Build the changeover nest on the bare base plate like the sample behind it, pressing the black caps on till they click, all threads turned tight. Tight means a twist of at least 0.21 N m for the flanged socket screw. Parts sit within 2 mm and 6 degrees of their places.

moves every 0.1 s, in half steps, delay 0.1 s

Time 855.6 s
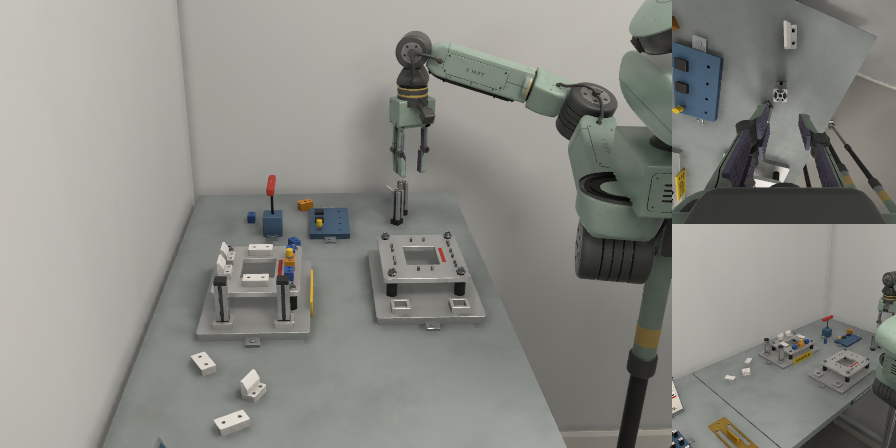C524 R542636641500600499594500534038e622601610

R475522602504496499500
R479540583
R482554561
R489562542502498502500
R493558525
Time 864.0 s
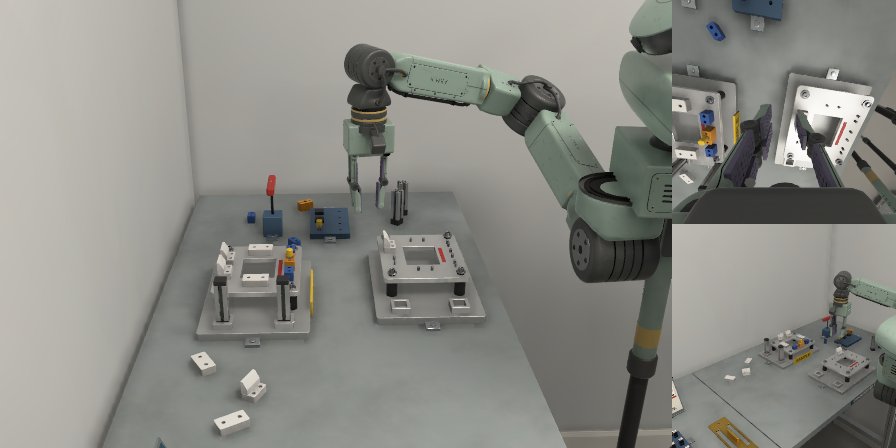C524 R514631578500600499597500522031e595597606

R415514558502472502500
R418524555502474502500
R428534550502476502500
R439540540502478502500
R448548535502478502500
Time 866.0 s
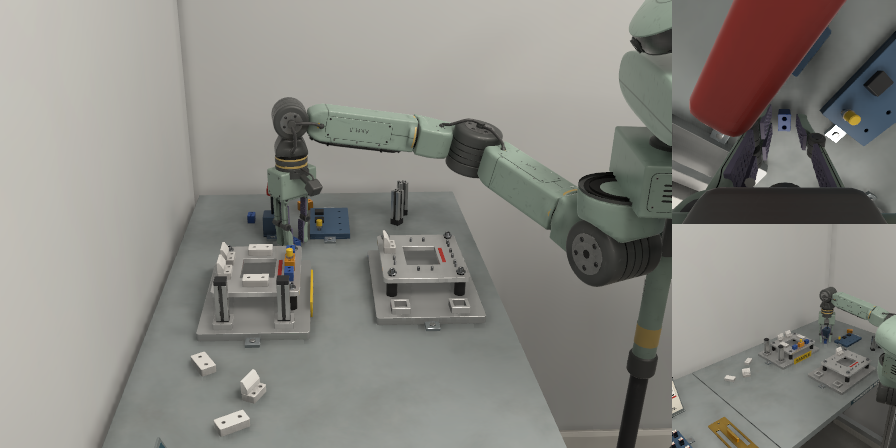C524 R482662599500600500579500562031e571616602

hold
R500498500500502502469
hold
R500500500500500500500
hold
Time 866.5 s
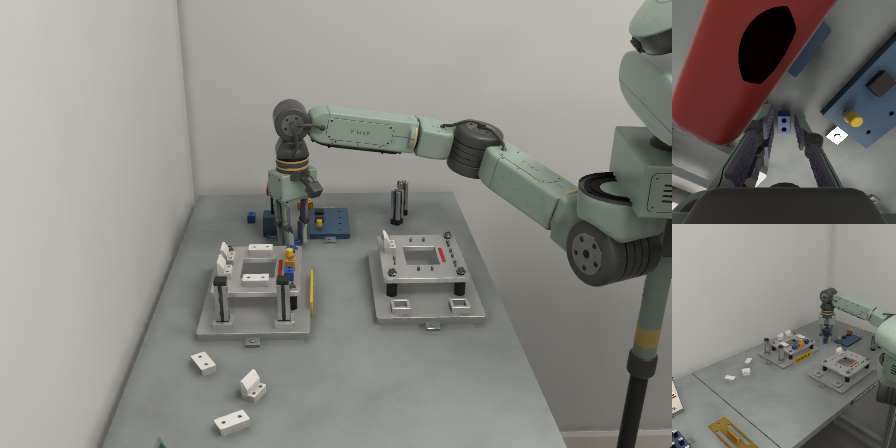C524 R482661599500600500579500561019e572616603

hold
R500500500
hold
hold
hold
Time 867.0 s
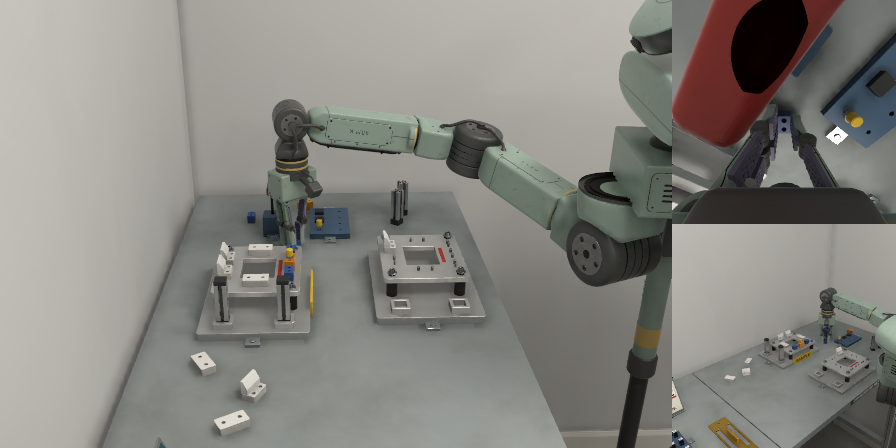C524 R482662599500600500579500561015e571616603

hold
R500494500
R500490500
R500486500
R502480500
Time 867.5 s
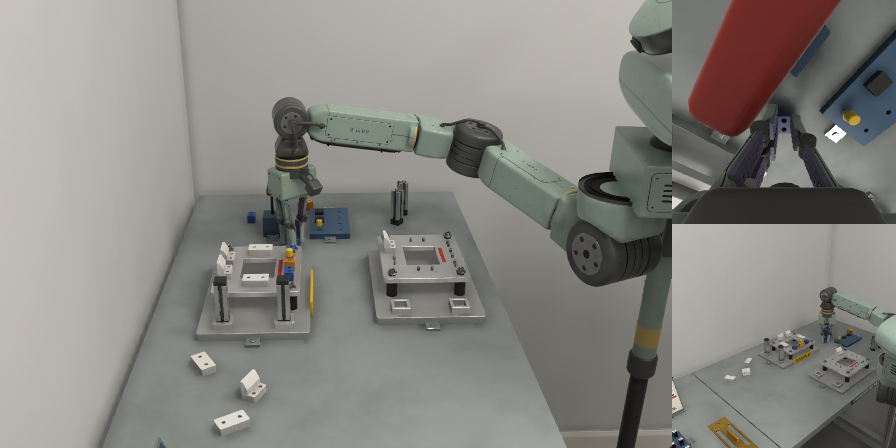C524 R482660599500600500579500561015e571615602

R510458497500506500500
R521436493500514500500
R541418487500520500500
R558420478500522500500
R575438472500522500500
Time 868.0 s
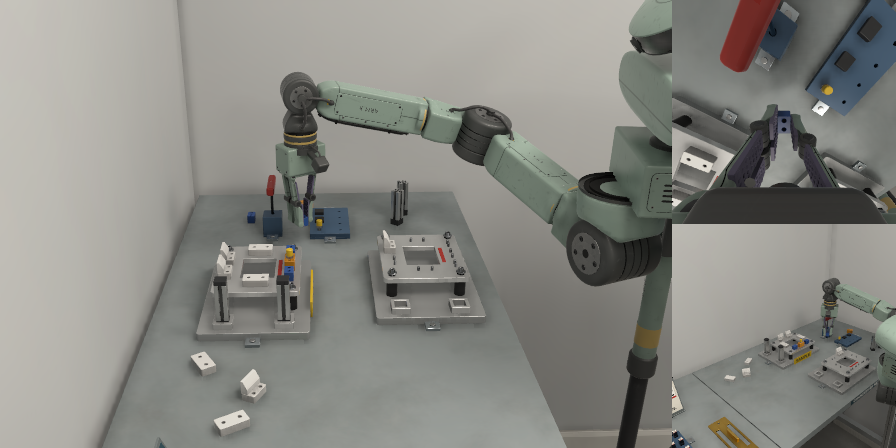C524 R490644597499600501586501551015e577607603

R589458468500522498500
R599480467498522498500
R602492464498522498500e588486523
R602500464498522498500
R602502462498522498500
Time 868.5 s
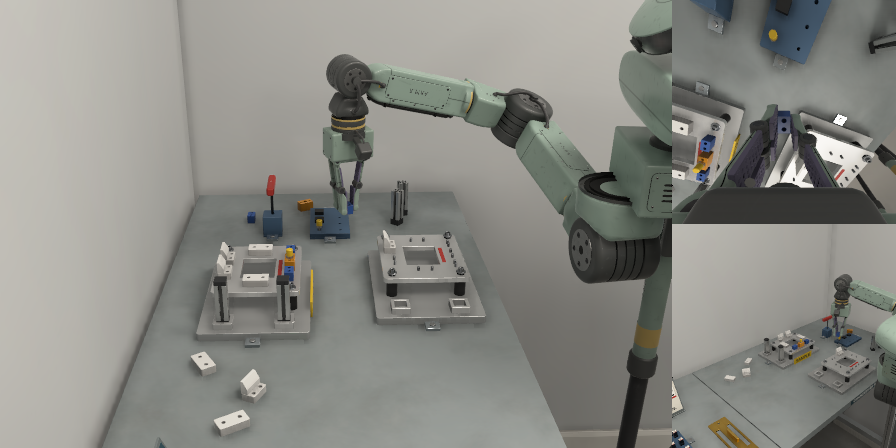C524 R514638588499600501594501534015e599602609

R606504462498522498500
R606502462498522498500
R604500464498522498500
R600502465497522496500
R594510465497520496500e584498493
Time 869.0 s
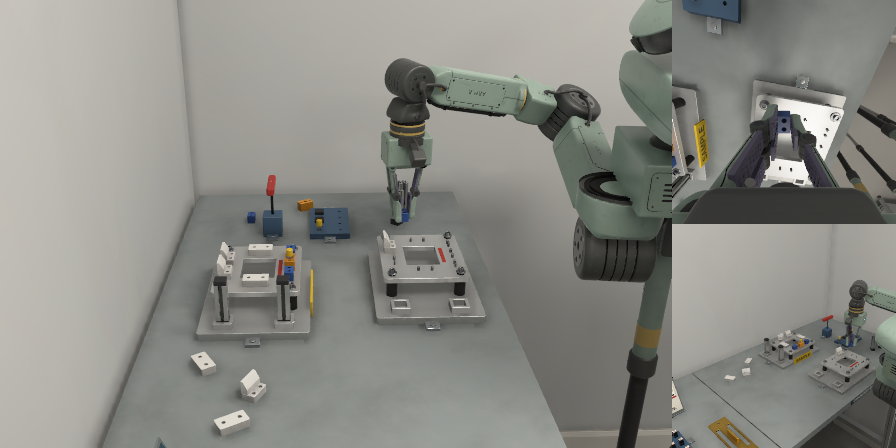C524 R541638579499600501599501515015e622602610

R589518468498520498500
R569528475498516498500
R550532481498514498500
R525524491
hold
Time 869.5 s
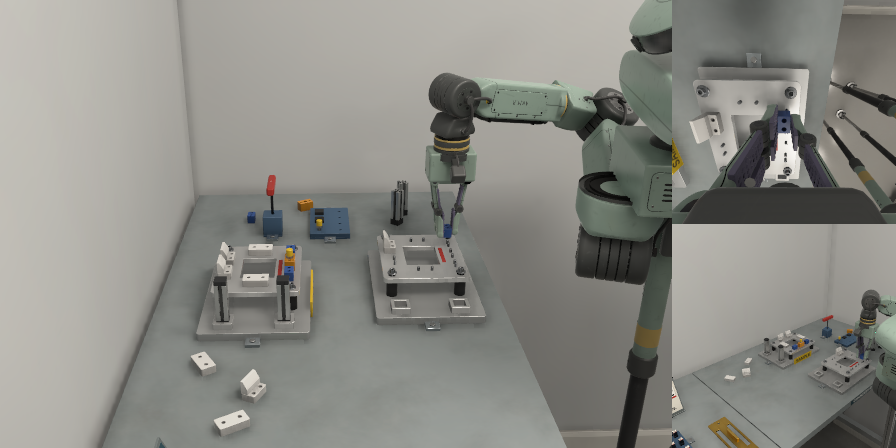C524 R556644573500600500600500502015e637604608

R502502500500500500500
R500500500
hold
R498504500
R498512500
R500518500
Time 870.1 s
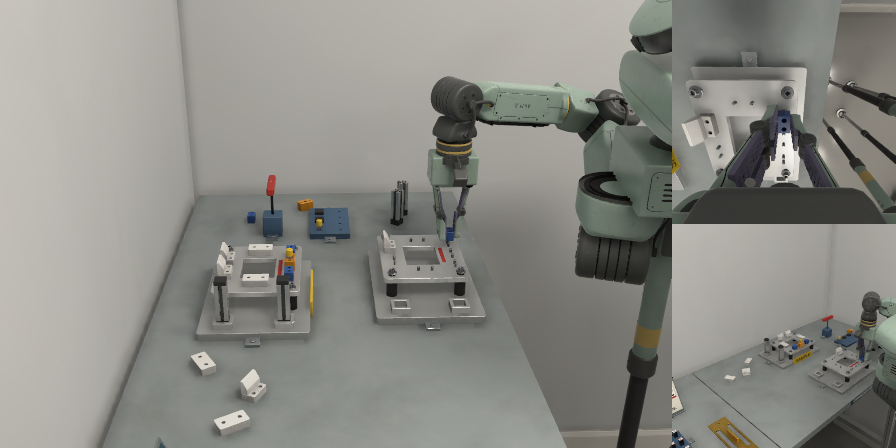C524 R556646573500600500600500502015e637605609

R500518500
R500512500
hold
hold
hold
R500500500500500500510
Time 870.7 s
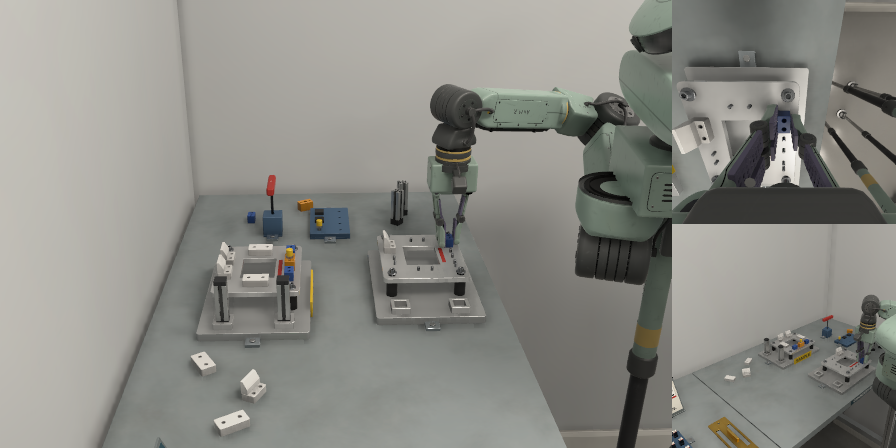C524 R556648573500600500600500502015e637606609

hold
hold
hold
hold
hold
R500492500
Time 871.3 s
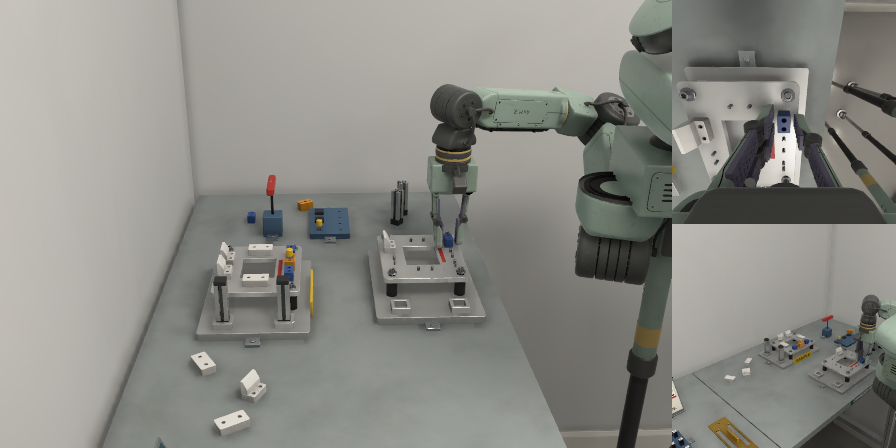C524 R556648573500600500600500502025e637606609

R500482500
R500476500
R498470498500500500515
R480458484500496500500
R460448469500492500500
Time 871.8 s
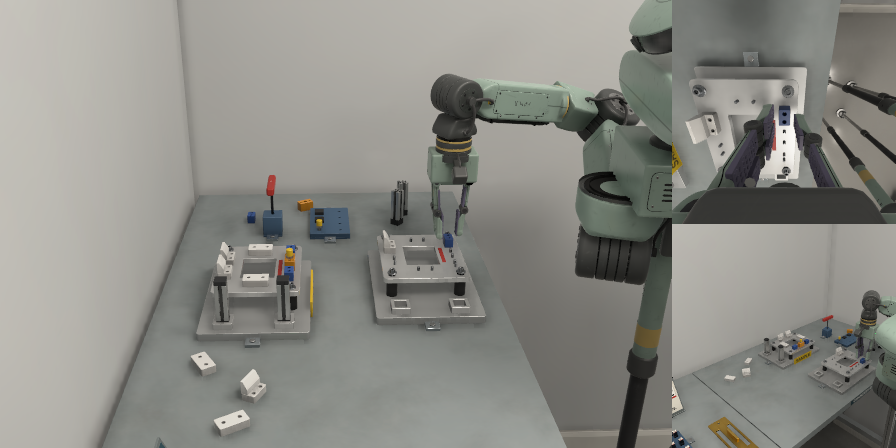C524 R555641572500600500600500503029e634602608

R439448452500490500500
R426452443500490500500e393464496
R415466435500488500500e376476494
R413482433500488500500e379480486
R410492431500488500500
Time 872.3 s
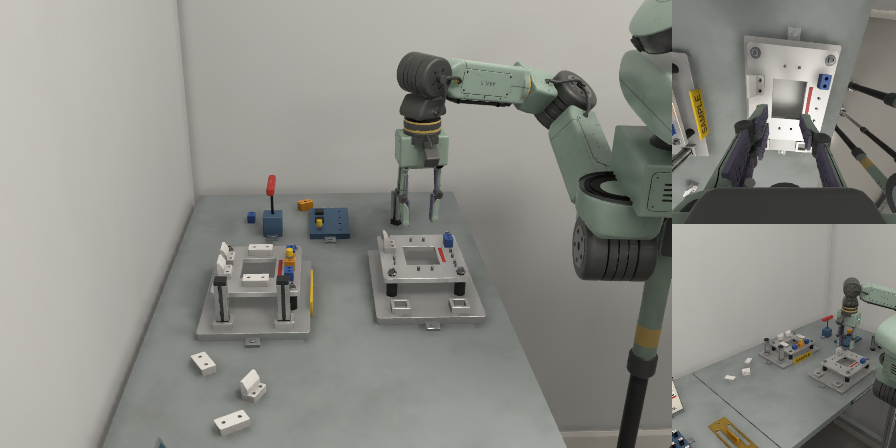C524 R536631557500600500599500513040e607594606

R410498431500488502500
R410500431500488502500
R411502433500488502500e392502464
R411500433498488502500e386518461
R408502429498488502500e391516452
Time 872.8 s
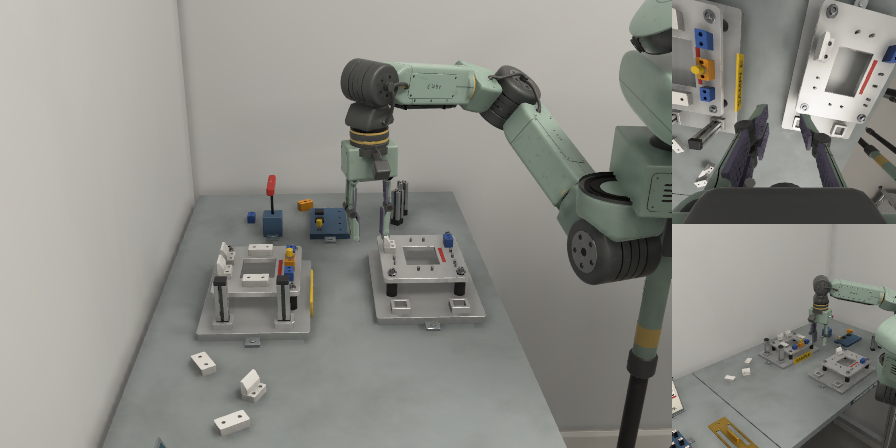C524 R513630539501600500597499523040e578591597

R410502431500488502500
R411502433500488502500
R411502433500490502500
R411502433500490502500
R411502433500488502500
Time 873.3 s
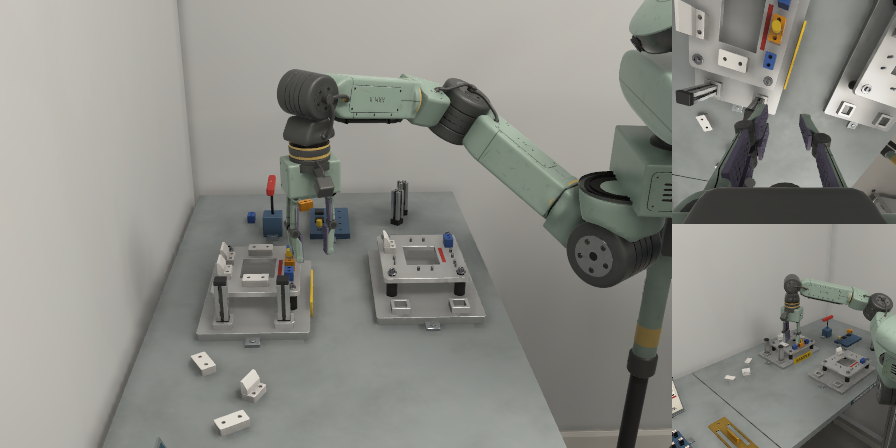C524 R490630521501600501595499533040e555592579

R409502433498488502500
R411506433498488502500
R411510435500488502500
R415524437500488502500
R422538444501488504500
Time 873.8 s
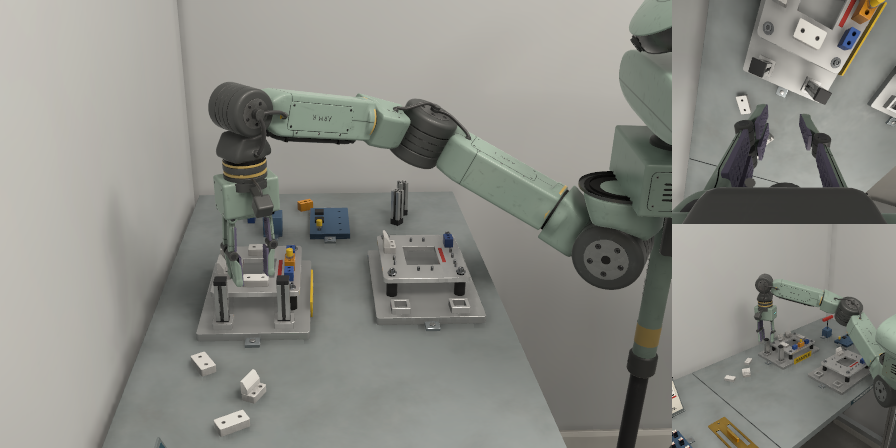C524 R467632504501600500590499543040e538596554

R436552456501490504500
R449560466500492502500e479526448
R463568477500492502500
R469572482500492502500
R476570487500492502500
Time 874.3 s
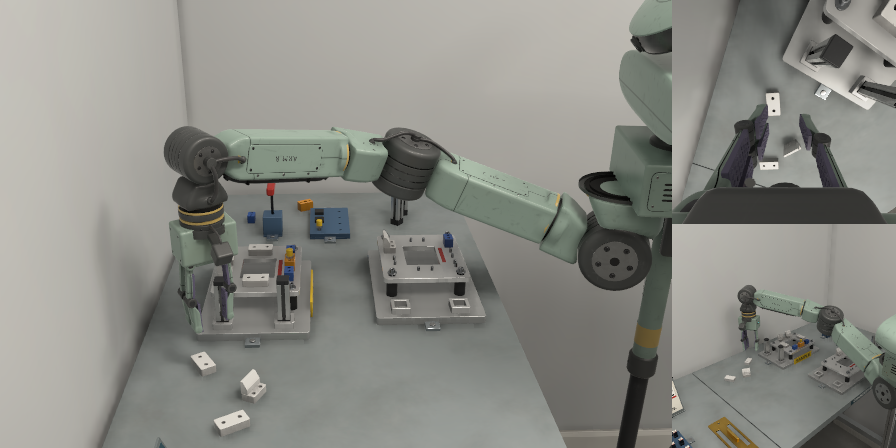C524 R455647495500600501587499550040e531604540

R483560490500494502500
R491536495498496502500
hold
hold
R500500500
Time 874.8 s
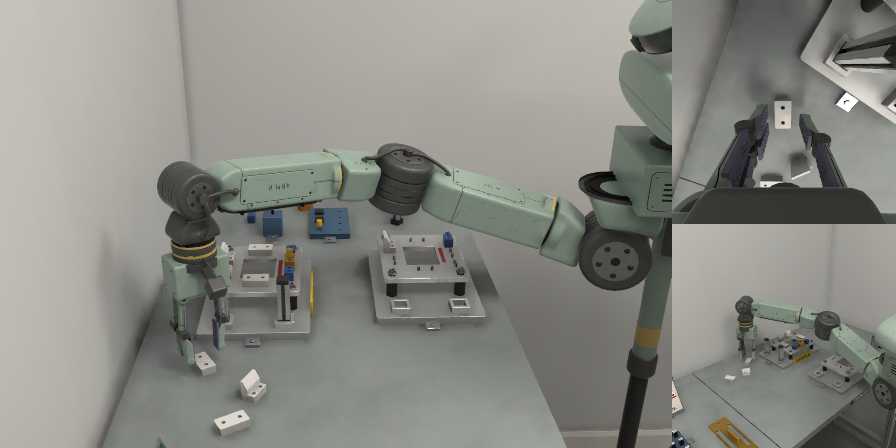C524 R453656494499600500585500552040e530608540

R500502500
R498512500
R498522498
R498530498
R498530500
R500518500500498500500
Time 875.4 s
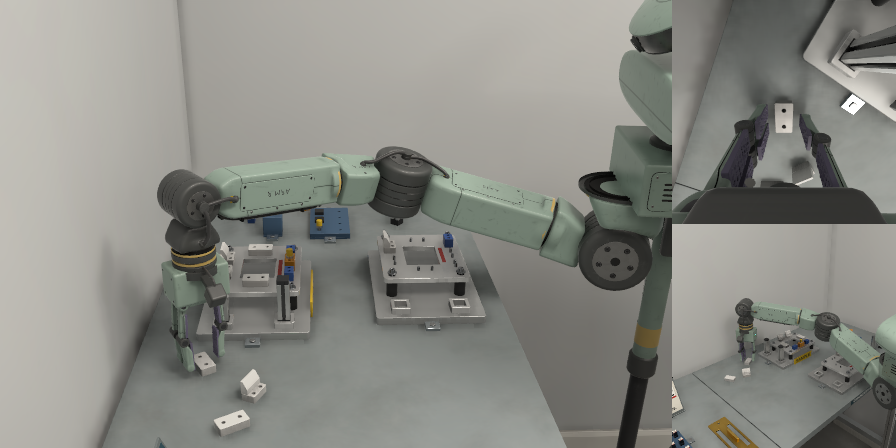C524 R453660493500600500585500552040e529611541

R500506500
R500500500
R500500500500500500460
hold
hold
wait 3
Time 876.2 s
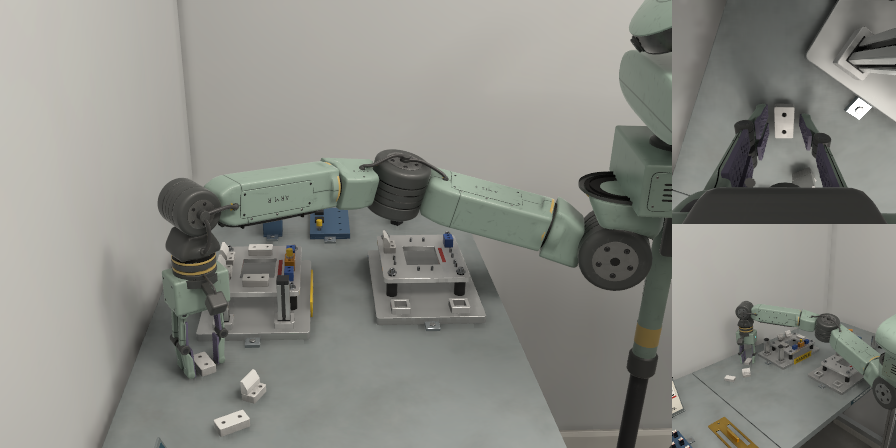C524 R453662493500600500585500553039e529611541

hold
hold
hold
hold
hold
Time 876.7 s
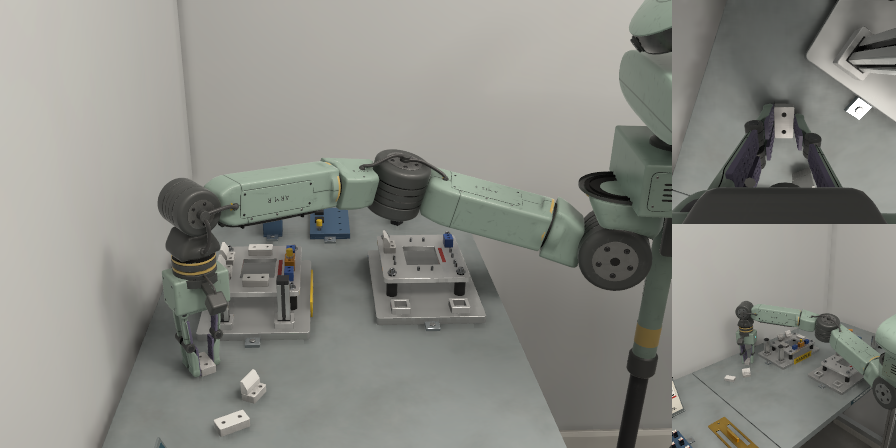C524 R453662493500600500585500553023e529611541

hold
hold
hold
R500496500
R500490500
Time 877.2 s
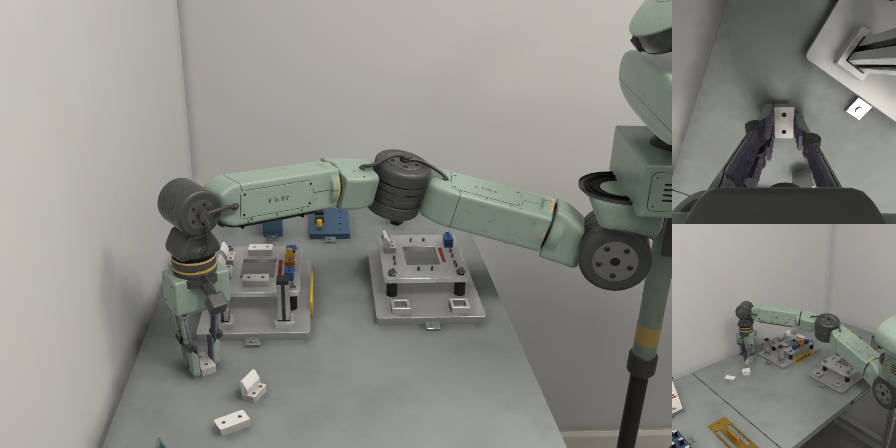C524 R453662493500600500585500553023e529611541

R500484500
R502480502500502500500
R507460505500514500500
R514436512500526500500
R521418519500534500500
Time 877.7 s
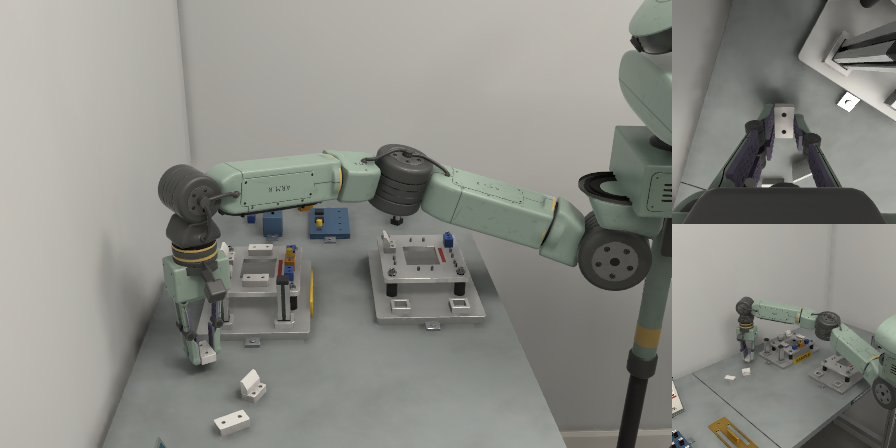C524 R454653495500600500589500545023e530606541

R525418525500536500500
R534422532500538498500
R543426539500540498500
R553436548500540498500
R558450555502538498500
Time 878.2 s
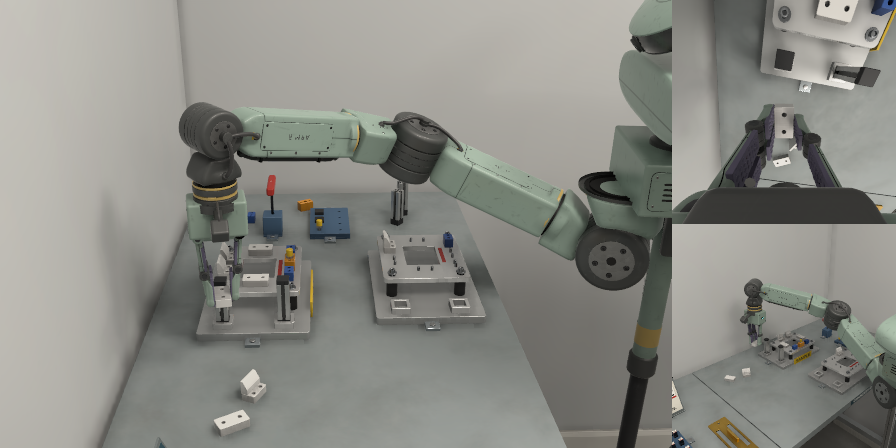C524 R464634503499600500599501513023e537595551

R562466560502538498500
R567478562500538500500
R567490562500538498500e551488580
R567496566500538498500e549502580
R567500566500538498500e555502578
